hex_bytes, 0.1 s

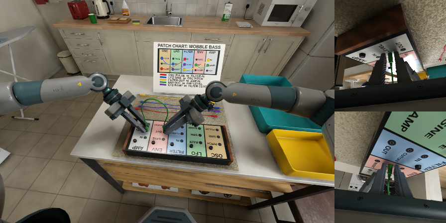R -2 485 338, -69 70 -17, 25 0 -97, 20. L -103 485 348, 64 71 -31, 43 0 90, 21. Base. Head 6 47. Camera 564, 0 74 68, 100 0 0

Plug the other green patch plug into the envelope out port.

7F480A8017FD7F7804CD5800800800800800800CC9800800800800800
